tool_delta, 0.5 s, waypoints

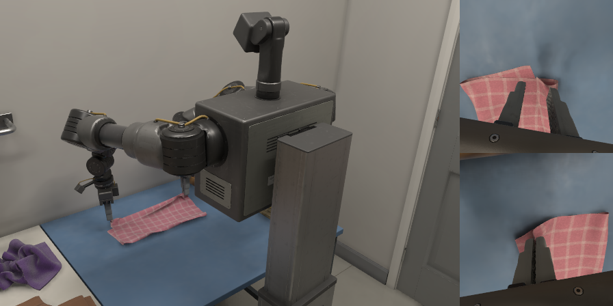R -144 903 1589, 6 99 -16, 70 -15 -69, 2. L -403 891 1387, 6 100 2, -29 0 96, 30. Base. Camera 1755, 2 41 91, 100 -4 0

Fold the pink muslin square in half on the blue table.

R500500500500500500501 L498505504500501542500 B500500500
